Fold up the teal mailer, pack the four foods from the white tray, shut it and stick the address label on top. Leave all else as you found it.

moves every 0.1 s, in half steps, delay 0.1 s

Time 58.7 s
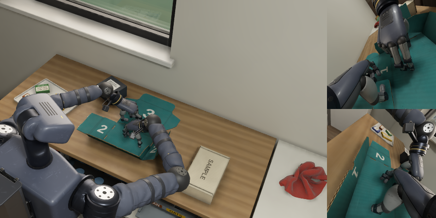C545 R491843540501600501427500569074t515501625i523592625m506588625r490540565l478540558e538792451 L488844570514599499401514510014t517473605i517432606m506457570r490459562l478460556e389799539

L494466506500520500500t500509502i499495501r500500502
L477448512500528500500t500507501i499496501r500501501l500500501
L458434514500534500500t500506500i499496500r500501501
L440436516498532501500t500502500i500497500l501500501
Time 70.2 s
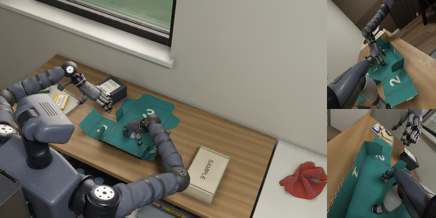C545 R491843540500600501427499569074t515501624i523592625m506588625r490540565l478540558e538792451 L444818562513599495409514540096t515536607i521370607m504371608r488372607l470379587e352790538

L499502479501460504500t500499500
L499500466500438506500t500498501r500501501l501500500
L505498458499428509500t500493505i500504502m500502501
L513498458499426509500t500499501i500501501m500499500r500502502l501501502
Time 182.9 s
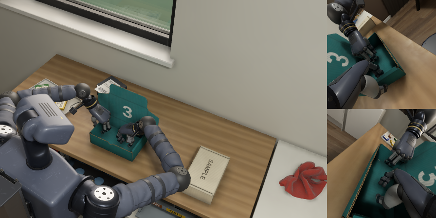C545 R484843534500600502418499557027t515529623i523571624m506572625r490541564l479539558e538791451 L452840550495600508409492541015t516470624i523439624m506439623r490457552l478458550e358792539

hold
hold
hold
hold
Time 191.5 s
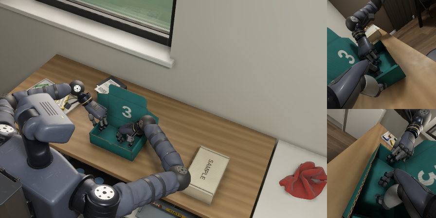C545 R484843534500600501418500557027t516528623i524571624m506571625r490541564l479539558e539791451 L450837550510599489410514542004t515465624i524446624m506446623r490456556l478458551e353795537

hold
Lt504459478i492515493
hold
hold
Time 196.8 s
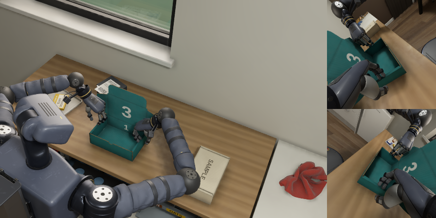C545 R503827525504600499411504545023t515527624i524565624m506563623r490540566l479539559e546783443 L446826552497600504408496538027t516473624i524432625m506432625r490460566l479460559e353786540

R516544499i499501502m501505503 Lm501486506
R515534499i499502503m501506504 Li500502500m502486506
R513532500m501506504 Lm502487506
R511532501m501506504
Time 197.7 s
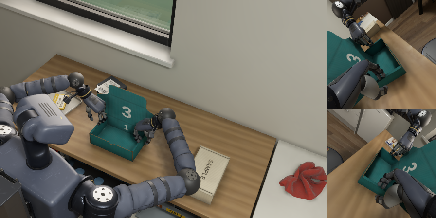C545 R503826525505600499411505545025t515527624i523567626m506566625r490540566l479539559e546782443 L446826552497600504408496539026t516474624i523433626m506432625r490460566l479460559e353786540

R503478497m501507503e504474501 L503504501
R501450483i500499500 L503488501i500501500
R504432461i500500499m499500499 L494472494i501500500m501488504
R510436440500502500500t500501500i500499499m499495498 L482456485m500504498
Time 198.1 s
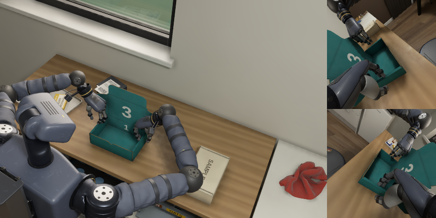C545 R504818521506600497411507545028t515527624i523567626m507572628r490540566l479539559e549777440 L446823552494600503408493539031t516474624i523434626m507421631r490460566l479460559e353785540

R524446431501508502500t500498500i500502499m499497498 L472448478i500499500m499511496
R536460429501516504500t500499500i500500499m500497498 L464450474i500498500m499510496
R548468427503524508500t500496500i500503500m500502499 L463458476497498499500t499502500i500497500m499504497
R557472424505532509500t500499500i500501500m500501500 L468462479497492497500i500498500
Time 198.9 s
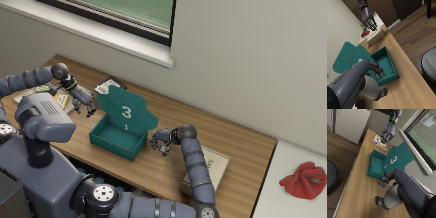C545 R525802490496600506439493579034t515522624i523571625m506572625r490540566l479539559e556771393 L434805543502600500402502522033t515477624i524429626m506429625r490460566l479460559e335777533

R571484434513550508500t500496500i500504500m500504500 L482474485498460480500t500504500i500496500m500496500
R567486442513548506500t500499500i500501500m500501500 L487478485498462480500t500501500i500499500m500499500
R562490452510542505500t500496500i500504500m500504500 L490482489499466484500t500505500i500496500m500496500
R553494464509534503500 L494486494501470485500m500497500
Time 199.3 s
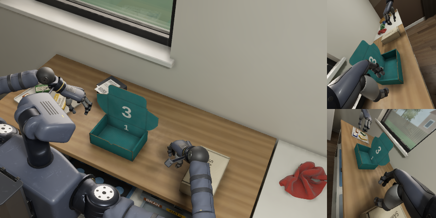C545 R539799477495598517470482594040t515519624i524575625m506575625r490540566l479539559e549767369 L431800540516599501401516494039t515480624i524426626m506426625r490460566l479460559e324774525

R537498477507524502500m500502500 L497492497501480489500i500497500
R516500491 L497498499
hold
hold
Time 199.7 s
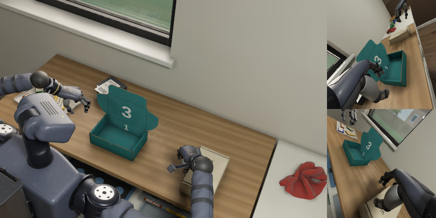C545 R544798474496598521480479596045t515517624i524577625m506577625r490540566l479539559e546765364 L431798539521598503403521485045t515483624i524423626m506424625r490460566l479460559e321773523

hold
hold
R499500498
R499498496 L499500498
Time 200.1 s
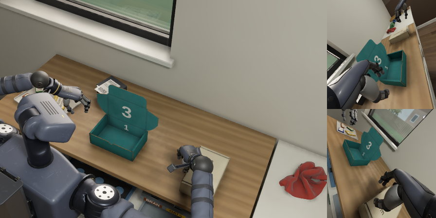C545 R544799474496598520480479596045t515517624i524577625m506577625r490540566l479539559e546765364 L431799539521598503403521485045t515483624i524423626m506423625r490460566l479460559e321773523

R499498496 L497500497
hold
hold
hold
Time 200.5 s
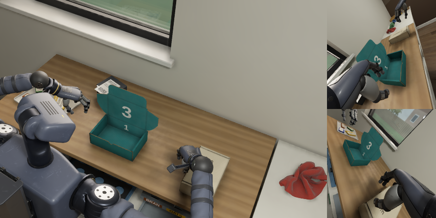C545 R544798474496598520480479596045t515517624i524577625m506577625r490540566l479539559e545765363 L430799539521598503403521485045t515483624i524423626m506423625r490460566l479460559e320772522

hold
R500494500 L500494500e503490501
R499482498e500484500 L500480500e500478500
R499468498e500470500 L500466500e500466500
R500464500e500462500 L500464500e500462500
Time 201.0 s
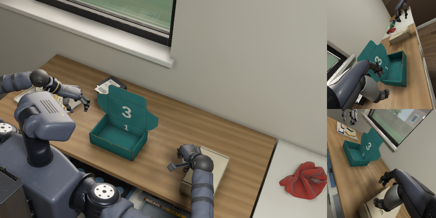C545 R544794474496598520480479596045t515517624i524577625m506577625r490540566l479539559e545762363 L431795539520598503403521485045t515483624i524423626m506423625r490460566l479460559e320768522

R500472500e500468500 L500472500e500470500
hold
L500498500
hold
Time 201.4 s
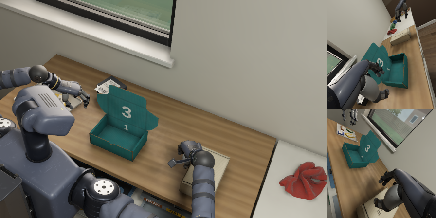C545 R544791474496598520480479596045t515517624i524577625m506577625r490540566l479539559e545758363 L430791539520598503403521485045t515483624i524423626m506423625r490460566l479460559e320765522

hold
hold
B500500502
B503500511
B508500526
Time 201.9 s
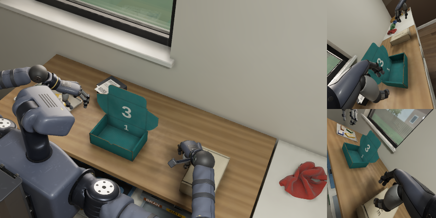C545 R544791475496598521479479596045t515517624i524577625m506577625r490540566l479539559e546758365 L429791539520598503403521484045t515483624i524423626m506423625r490460566l479460559e319765522

R499500504 B513500544
L497502505500498500500 B516501558
R497500505 L497502503 B518501566
R496498501 B519501568
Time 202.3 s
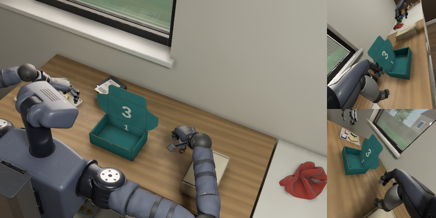C545 R536791501492598519465479591045t515517624i524577625m506577625r490540566l479539559e556758392 L413791546519598507407521469045t515483624i524423626m506423625r490460566l479460559e307764510

B519501564
R500500500 B517501557
B513501545
R501500497 B508500529
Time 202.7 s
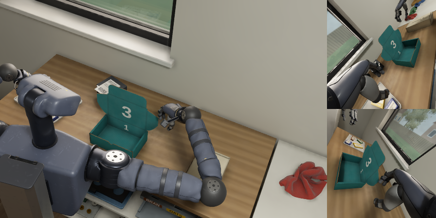C545 R523791527489598518449479584045t515517624i524577625m506577625r490540566l479539559e562758422 L395791550518598510414521453045t515483624i524423626m506423625r490460566l479460559e296764497

hold
R504498492 L503498497
hold
hold
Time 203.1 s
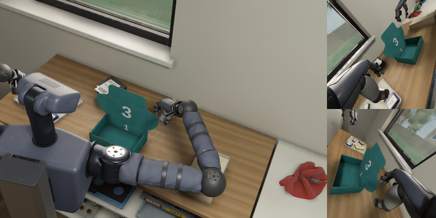C545 R522791528489598518448479583045t515517624i524577625m506577625r490540566l479539559e562758425 L393791549518598510415521452045t515483624i524423626m506423625r490460566l479460559e296765495

hold
hold
hold
L499502504
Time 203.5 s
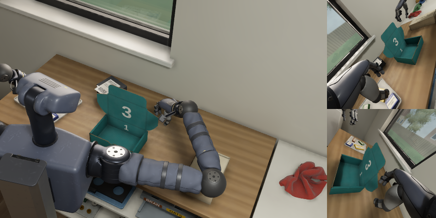C545 R522791528489598518448479583045t515517624i524577625m506577625r490540566l479539559e562758425 L393791550518598510415521452045t515483624i524423626m506423625r490460566l479460559e296765495

L490518533497496505500
L476536569493490511500
L464550596490486516500
L456558609489482516500
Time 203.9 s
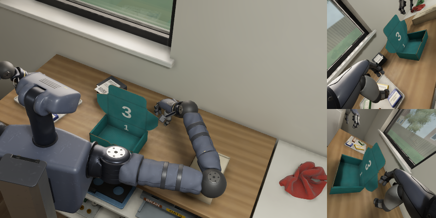C545 R522791528489598518448479583045t515517624i524577625m506577625r490540566l479539559e562758425 L388798562511599507417513446045t515483624i524423626m506423625r490460566l479460559e299768502

L448562612489480516500
L442562605492478513500
L436558588494478508500
L430552569497476505500
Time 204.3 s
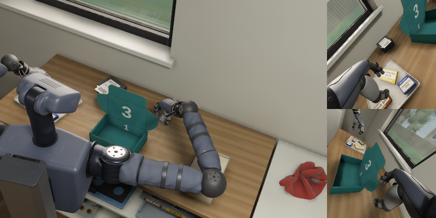C545 R522791528489598518448479583045t515517624i524577625m506577625r490540566l479539559e562758425 L376811584501600500425501433045t515483624i524423626m506423625r490460566l479460559e305773510

L424548557501474504500
L422544551503474501500e496502495
L432536541500478500500e496500495
L445526531500482500500e496500495
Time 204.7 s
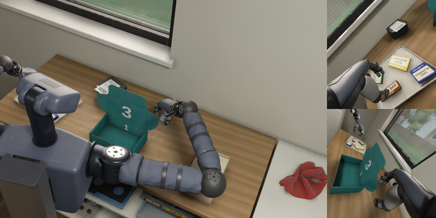C545 R522791528489598518448479583045t515517624i524577625m506577625r490540566l479539559e562758425 L361820595500600499438500421045t515483624i524423626m506423625r490460566l479460559e305774509

L470514516503488501500
L489504506
hold
hold
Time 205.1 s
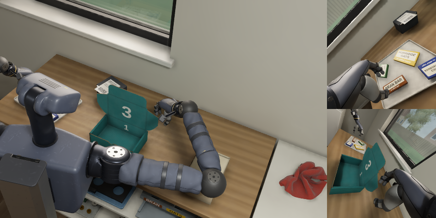C545 R522791528489598518448479583045t515517624i524577625m506577625r490540566l479539559e562758425 L357822597500600500443500418045t515483624i524423626m506423625r490460566l479460559e304774508

hold
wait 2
L502498499
hold
hold
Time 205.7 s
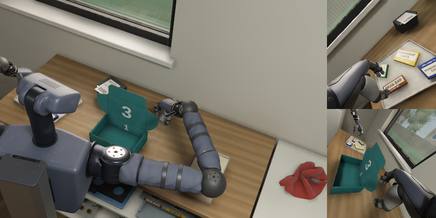C545 R522791528489598518448479583045t515517624i524577625m506577625r490540566l479539559e562758425 L357822597500600501443500418045t515483624i524423626m506423625r490460566l479460559e304774508

hold
L504532499
L506564498
L506578498498502501500
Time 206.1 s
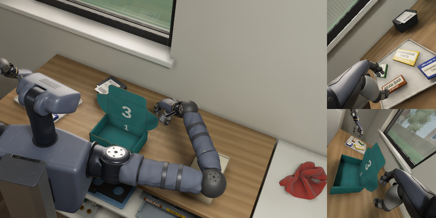C545 R522791528489598518448479583045t515517624i524577625m506577625r490540566l479539559e562758425 L358828597500600500443500418045t515483624i524423626m506423625r490460566l479460559e305776508

L502572499
L502560499
L500544500
L500522500
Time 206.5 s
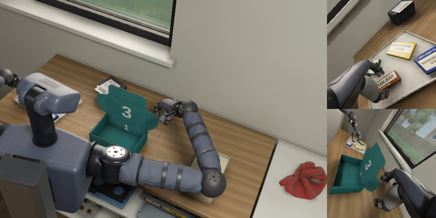C545 R522791528489598518448479583045t515517624i524577625m506577625r490540566l479539559e562758425 L358841597500600500442500419045t515483624i524423626m506423625r490460566l479460559e307780509

hold
L500500500
Lt500496501i500505500m500504500
Lt500495501m500505500
Lt500495500i500506500m500505500
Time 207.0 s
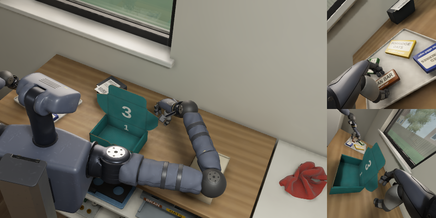C545 R522791528489598518448479583045t515517624i524577625m506577625r490540566l479539559e562758425 L358842597500600500442500419040t515481625i524426626m506426625r490460566l479460559e307781509

Lt500495500i500506500m500505500
Lt500495500i500506500m500505500
Lt500500499i500501500m500505500
Lt500497499i500502499m500501499
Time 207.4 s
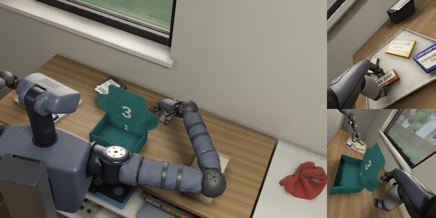C545 R522791528489598518448479583045t515517624i524577625m506577625r490540566l479539559e562758425 L358842597500600500442500419032t515478625i524431626m506432626r490460566l479460559e307781509

Lt501492498i499504499m500502499r500500499l500500499
Lt501487498i499506499m500503499r500500497l500500497
Lt501487498m500505499
Li499507498m500505498r500500497l501500498
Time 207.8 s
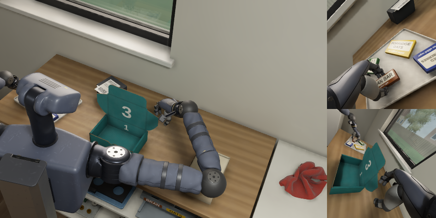C545 R522791528489598518448479583045t515517624i524577625m506577625r490540566l479539559e562758425 L358842597500600500442500419030t515476624i524431626m506431625r490460563l479460557e307781509

Lr500500497l501500498
Ll500500498
Lr500500497l500500498
hold
L500496500r500499497l500499498
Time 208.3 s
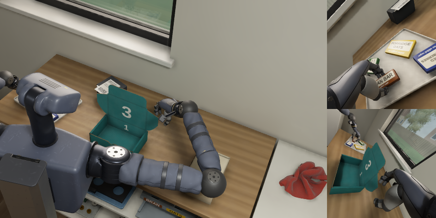C545 R522791528489598518448479583045t515517624i524577625m506577625r490540566l479539559e562758425 L358842597500600500442500419030t515476625i524432625m506432625r490460560l479460554e307781509

L500474500
L502450499
L510430492500502500500r500499499l500499498
L526420483500506500500
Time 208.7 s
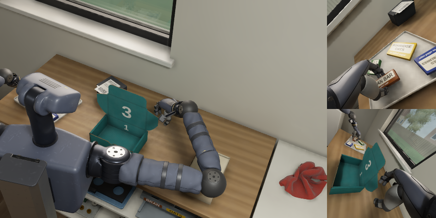C545 R522791528489598518448479583045t515517624i524577625m506577625r490540566l479539559e562758425 L359835597500600500442500419030t515476625i524432625m506432625r490460558l479459552e306778509

L553416468500514500500
L577424452499524498500r499499499e501476508
L587448446499534498500
L587472444500544500500
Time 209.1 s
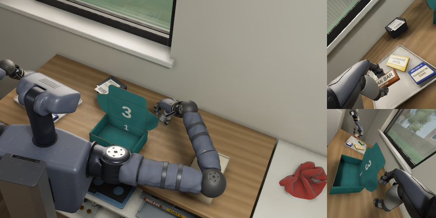C545 R522791528489598518448479583045t515517624i524577625m506577625r490540566l479539559e562758425 L371819589500600500432500427030t515476625i524432625m506432625r490458556l478458551e305774510

L592488440498558501500
L597490436498570501500
L603490435500580500500
L604490432499584498500
